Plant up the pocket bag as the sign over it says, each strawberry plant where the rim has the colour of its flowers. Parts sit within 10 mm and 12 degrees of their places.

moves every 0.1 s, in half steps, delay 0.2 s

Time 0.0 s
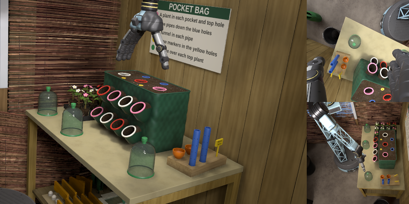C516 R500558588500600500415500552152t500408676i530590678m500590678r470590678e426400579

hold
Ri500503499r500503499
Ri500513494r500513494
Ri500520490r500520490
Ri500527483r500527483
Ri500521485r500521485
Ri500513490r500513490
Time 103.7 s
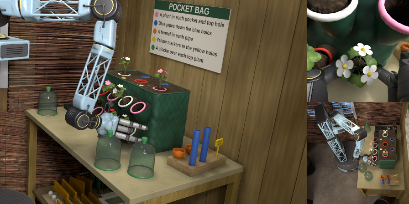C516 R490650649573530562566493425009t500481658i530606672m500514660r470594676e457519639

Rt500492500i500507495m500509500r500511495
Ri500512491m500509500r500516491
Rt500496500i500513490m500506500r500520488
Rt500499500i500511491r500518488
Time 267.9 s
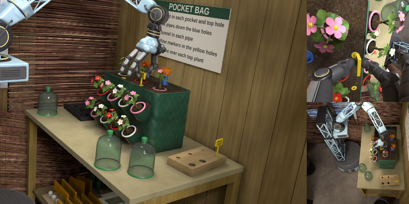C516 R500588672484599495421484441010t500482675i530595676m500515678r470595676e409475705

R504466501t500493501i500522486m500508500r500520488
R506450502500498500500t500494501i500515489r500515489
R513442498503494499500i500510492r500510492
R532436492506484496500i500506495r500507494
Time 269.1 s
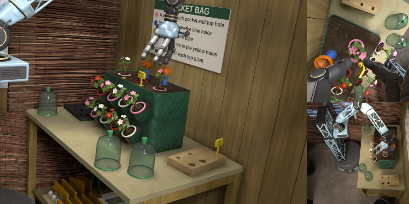C516 R524569664495600500449498414027t500474676i530622660m500524678r470624657e418474690

R573562460506460483500
R570568463504460482500
R570572463504462482500
R568574463502462482500e546546461
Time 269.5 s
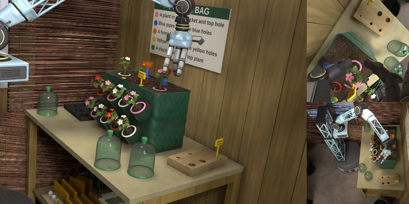C516 R540578655503600504476505403027t500474676i530622659m500524678r470624657e429482681

R566574464502462482500
R566576464500462481500
R566576464500462481500
R566576464498462482500
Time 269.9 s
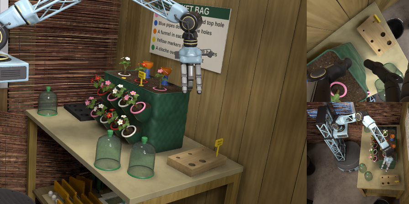C516 R554592648512599508504508400027t500474676i530622659m500524678r470624657e439491672

R566576464498462482500
R568578464498464480500
R566578462497464480500
R566578464497464480500
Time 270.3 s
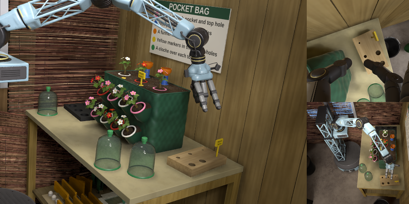C516 R568607641520597512532505405027t500474676i530622659m500524678r470624657e448503661

R563574467494464481500
R558568467496470482500
R547556474495474483500
R534542482496482488500
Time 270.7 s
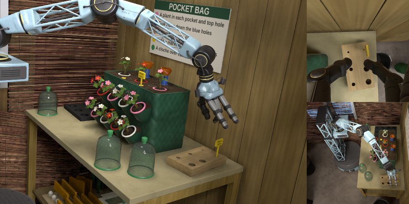C516 R582622633529595515556497417027t500474676i530622659m500524678r470625657e455520649

R521526488496488492500
R510514495
hold
R499502502501500498500
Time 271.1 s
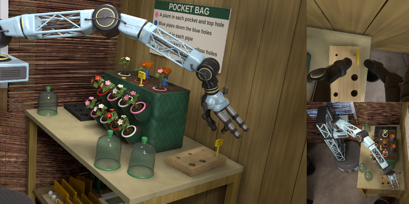C516 R589631629533593517566490426027t500474676i530622659m500524678r470624657e458532642

hold
hold
R502510501
R503524503500498500500
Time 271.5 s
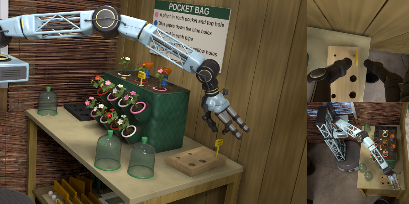C516 R590631629534592517567489427027t500474676i530622659m500524678r470625657e459532642

R505540504500496500500
R507546505500496500500t500502500i500503497m500499500
R507544505t500503499i500502498m500497499r500499501
R505536504t500506498i500499500m500491497r500495504
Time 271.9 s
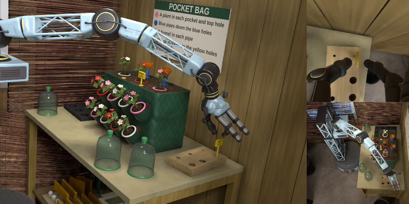C516 R590636629534592518568489427027t500474676i530622659m500524678r470625657e459536641

R503528503t500503500i500503497m500498500r500501500
R504520501t500502500m500498500r500501499
R502512501t500507498i500503498m500491497r500497503
Rt500499501i500505495m500502501r500501499
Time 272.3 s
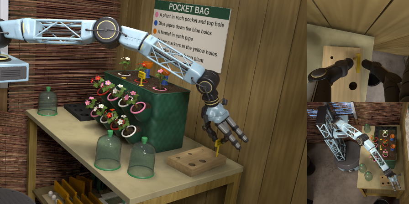C516 R591644630534592518569489428018t500478675i530619662m500519676r470622659e460543640

Rt500504499i500503497m500496499r500499501
Rt500499501i500504497m500504502r500503497
Rt500503501m500499502r500502498
R500500500m500499502
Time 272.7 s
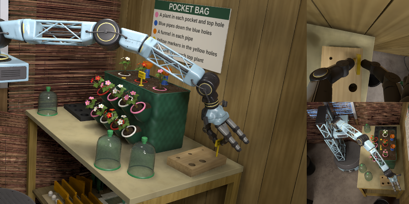C516 R592645630534592518569489428014t500480675i530623659m500517676r470623659e461545640

Rt500504501m500496501
Rt500505500m500495500
Rt500505500m500494500
Rt500506500m500494500
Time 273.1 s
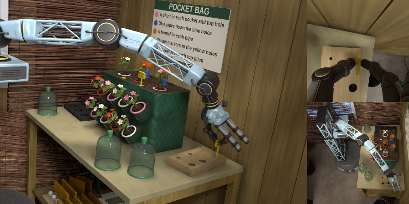C516 R592645630534592518569489428010t500483676i530623658m500516678r470624657e461545640

Rt500508496i500500499m500487494r500497503
Rt500516492i500497503m500474486r500494505
Rt500522487i500493506m500465478r500493506
Rt500522488i500492506m500466480r500492506
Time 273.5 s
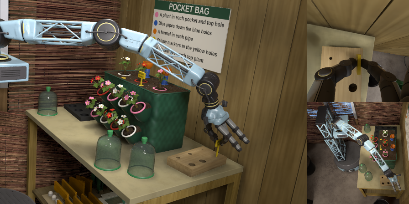C516 R592645630534592518569489428004t500486677i530623659m500513679r470624657e461545640

Rt500523489i500492506m500465480r500492506
Rt500522489i500493505r500492506
Ri500493505r500492505
Ri500494504r500492505
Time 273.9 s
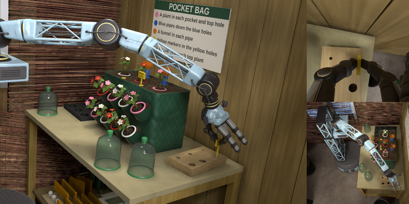C516 R592645630534592518569489428001t500487675i530614666m500511678r470616664e461545640

R500496500i500497502r500492505
R500484500r500492505
R500466500i500499500r500492504
R499448502
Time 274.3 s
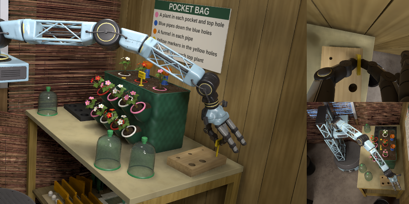C516 R592645630534592518569489428001t500487675i530606671m500511678r470605671e461545640

R497436503i500498501r500496502
R486422510503506503500i500496502r500497501e488434521
R472412520507514505500
R462402529510522508500
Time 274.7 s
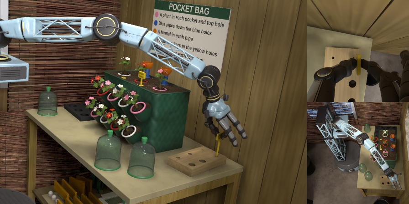C516 R592636630534592518568489428001t500487675i530605672m500511678r470597675e460538641

R454400535511524510500i500496502
R451400536511526512500
R451400538511528512500
R448400539511528512500i500497501
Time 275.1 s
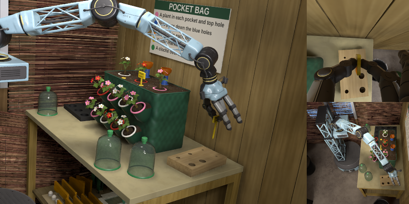C516 R585617635533592520559496419001t500487675i530601674m500511678r470595676e455518647

R448402539510528514500
R447402541507526515500
R447404543505526515500i500498501
R444404544506528513500e451436549
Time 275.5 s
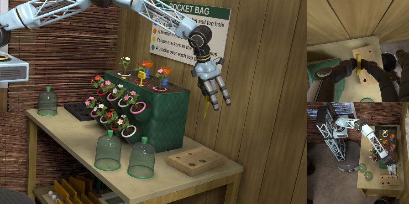C516 R575597643530593521541507409001t500487675i530596676m500511678r470595676e446499655

R444406546504528512500
R440410551504528514500
R438416557502528513500
R432424561500528513500
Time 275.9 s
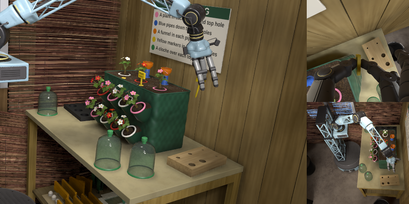C516 R563578652526595519522514403001t500487675i530595677m500511678r470595676e436485665

R428430566498528512500
R427436570496528511500
R426440572494530511500
R423448575492530510500
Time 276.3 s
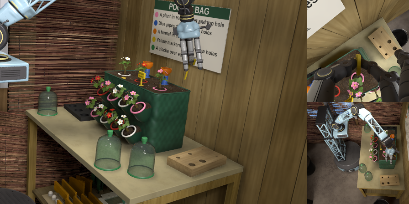C516 R550562664523596515501515401001t500487675i530594677m500511678r470595676e423473675

R422458578490530509500
R420476582491528507500
R420490582490528505500
R421504580488528504500
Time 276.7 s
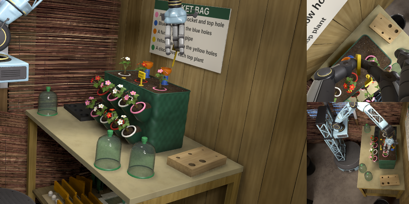C516 R535551678519598507479511403001t500487675i530594677m500511678r470595676e408464686

R421510580486528504500
R420520576487528502500
R420522570487528502500
R418526558485528499500
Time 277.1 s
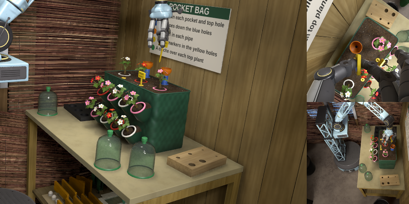C516 R519551694517598496460503408001t500487675i530594677m500511678r470595676e393460698

R416530545484528498500
R413536531482530496500
R410540515482532496500
R415544502482532496500
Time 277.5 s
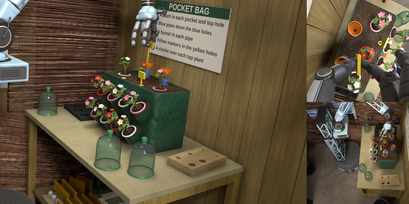C516 R502556706516597483442496418001t500487675i530594677m500511678r470595676e379460710

R428540494485528495500
R445530493487524495500
R462520493491516497500
R478512496494510498500
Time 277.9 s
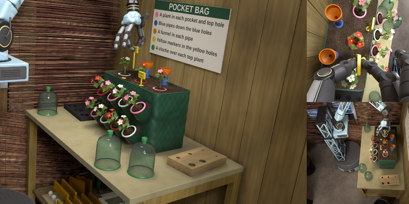C516 R485564708515594469426490433001t500487675i530594677m500511678r470595676e365462720

R491506497
hold
hold
hold
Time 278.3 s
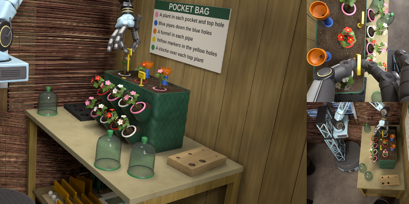C516 R480567707514592464420489440001t500487675i530594677m500511678r470595676e361464725

R498506495499500502500
R493512489501502504500
R491514484502504507500
R489512483502504507500
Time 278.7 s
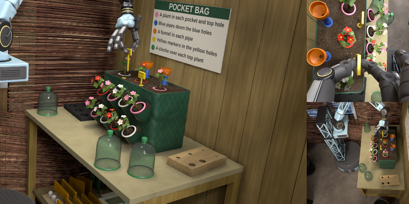C516 R479568706514592464421488440001t500487675i530594677m500511678r470595676e361465725

R488514485
R491514488501502504500
R496514494
R501512496
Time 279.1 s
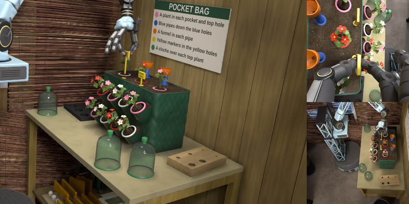C516 R477571703509593464420486442001t500487675i530594677m500511678r470595676e363464724

R500512500
R500512500
R500512500
R500512500
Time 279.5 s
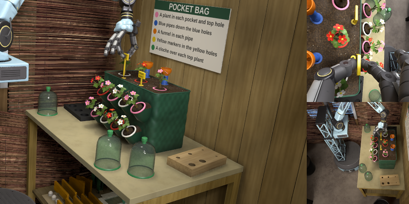C516 R477573702508593465420485443001t500487675i530594677m500511678r470595676e364465724

R500514500
R500518500
R500520500
R500518500
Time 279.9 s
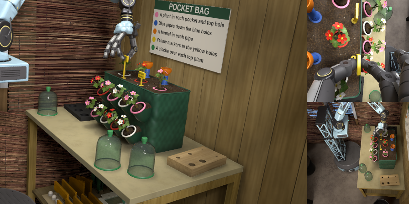C516 R477576703508593465420485443001t500487675i530594677m500511678r470595676e365466725

R500518500e504500499
R500514500
R499508497
hold
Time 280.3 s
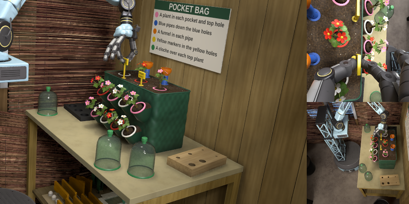C516 R477580703508593465420485443001t500487675i530594677m500511678r470595676e366467726

R500502500
hold
R500502500
R500514500
R500526500
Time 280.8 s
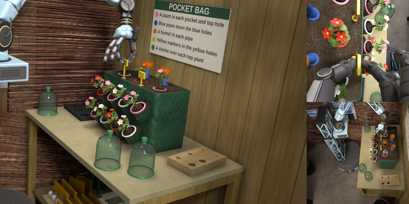C516 R477581703508593465420485443001t500487675i530594677m500511678r470595676e366467726

R500536500
R500536500
R500532500
R500524500
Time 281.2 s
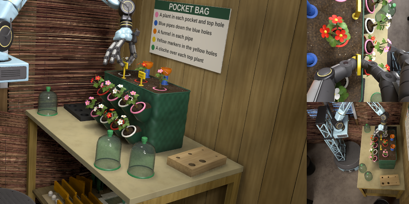C516 R477585703508593464420485443001t500487675i530594677m500511678r470595676e368469728

R500516500
hold
R501514498
hold
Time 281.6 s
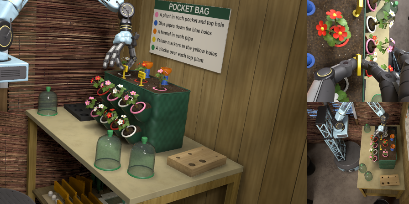C516 R477588703508593465419485443001t500488675i530594677m500512678r470595676e369470729

Rt500516492m500473486
R498508499t500506498m500490497
R498502499t500499500m500499500
R501500498m500499500
R501500498t500499500m500499499
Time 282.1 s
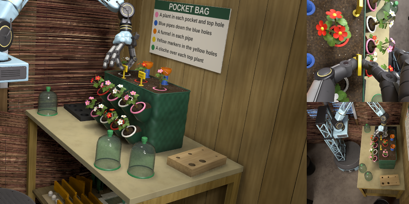C516 R477588703508593465420485443002t500488674i530594677m500513678r470595676e369470729

Rt500499500m500500499
Rt500497500m500502499
Rt500494500i500511494m500504499r500511494
Rt500493501i500517491m500505500r500520489
Rt500496501i500517490m500503501r500520488
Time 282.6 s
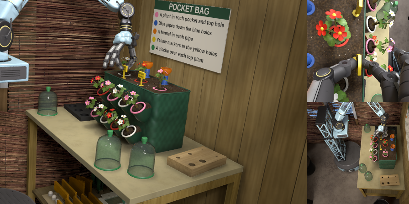C516 R477588703508593465420485443007t500485675i530594677m500515678r470595676e369470729

R500498500t500497501i500516489m500502501r500517488
R499484502t500495500i500514489m500504500r500511491
R498468506t500498500m500501500r500508494
R494452506t500496500i500506495m500504500
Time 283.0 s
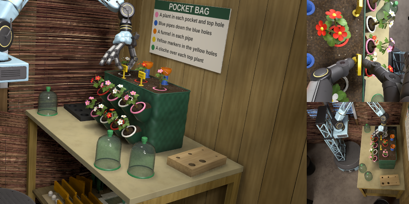C516 R477588703508593465420485443017t500479676i530613666m500519678r470616664e369470729

R483446505502498501500t500494500m500506500r500502499
R461450503503492503500t500490500m500509500
R436462501504488506500m500508500
R410488509506484508500r500501499
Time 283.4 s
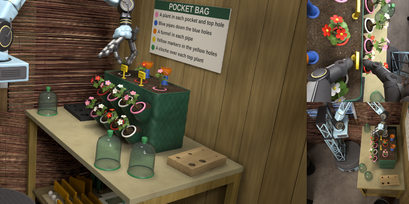C516 R475580704508593465420485442025t500475676i530624658m500524678r470625657e365466726

R394512518507480509500
R388532529507478509500r500502498
R390542536509478510500
R395550539509478512500
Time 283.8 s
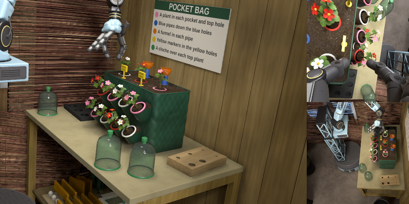C516 R459576706507595470428485433041t500467676i530624657m500531678r470623658e352456716

R399552541509478512500
R398554543509478510500
R396556542510478508500e477482469
R396556542510478508500e482484473
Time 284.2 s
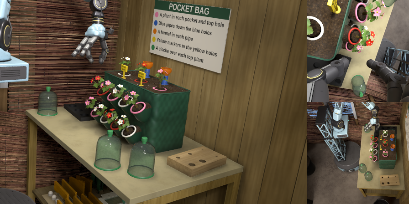C516 R437586714506597477440485421041t500467676i530624657m500531678r470623659e342450708

R399554541510478508500
R400554543510478508500r500503497
R398556543510478508500
R398556543511478506500
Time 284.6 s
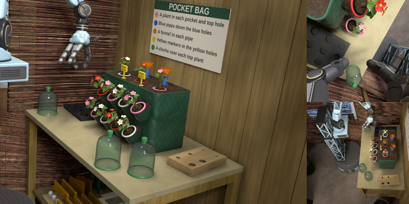C516 R416598723504599484454488412041t500467676i530624657m500531678r470623659e337447704

R400556543511478506500
R401554541513478507500
R403554540511478506500
R413548535511480506500
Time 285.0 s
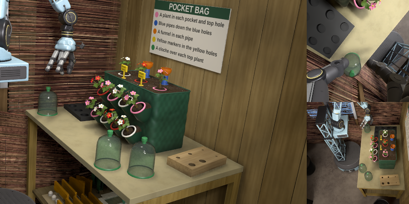C516 R395609732503600491469492405041t500467676i530624657m500531678r470622659e334447704

R427540532509484503500
R450528523508488503500
R468516514505492504500
R485508507
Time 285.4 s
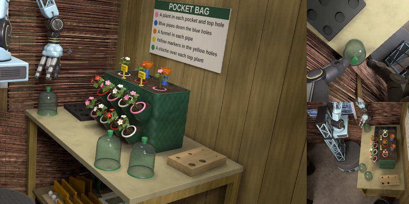C516 R378619740501600498483498402041t500467676i530624657m500531678r470622659e333449707

hold
R500500500500500500500
hold
hold
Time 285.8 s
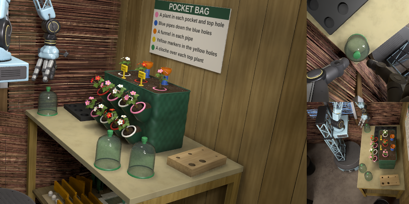C516 R373622742500600500486500401041t500467676i530624657m500531678r470622659e333450708

R499510502
R499524502
R499540502
R499548502t500502500m500498500r500502498
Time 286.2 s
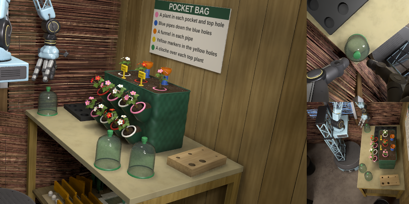C516 R373622742500600500486500401041t500467676i530624657m500531678r470622659e333450708

R498544499t500503500m500495499
R500536500t500501500m500498500
R500528500r500503497
R500522500t500504499i500499501m500494499r500502498
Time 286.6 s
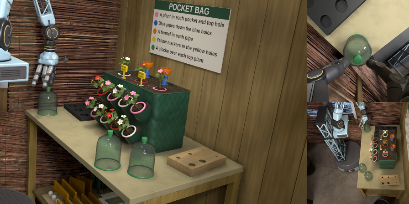C516 R373631743500600499486499401038t500468676i530624657m500530678r470622660e338455716

R500512500t500501500i500501500m500498500r500503497
Rt500502499m500497499
Rt500501500m500501500r500505496
Rm500499500
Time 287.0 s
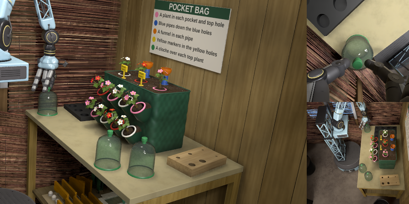C516 R373636743500600499487499401032t500470675i530624657m500526678r470620661e341457720

R501500498t500504501m500496501
hold
Rt500504500m500495500
Rt500505500m500494500
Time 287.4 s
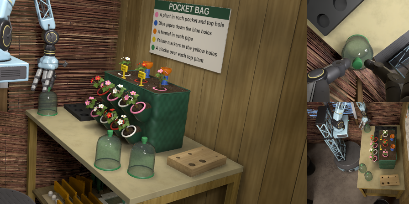C516 R373636743500600499487499401030t500471676i530624658m500525678r470624657e342457720

Rt500505500m500494500
Rt500501500m500498500
Rt500504498i500499500m500493497r500498502
Rt500509496i500496503m500486494r500494505
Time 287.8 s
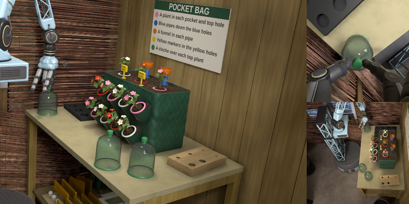C516 R373636743500600500486499401021t500475676i530624658m500519679r470625657e342457720

Rt500513495i500493506m500481492r500493506
Ri500493505r500493506
Ri500495504r500492506
Rt500512496i500495503r500492506
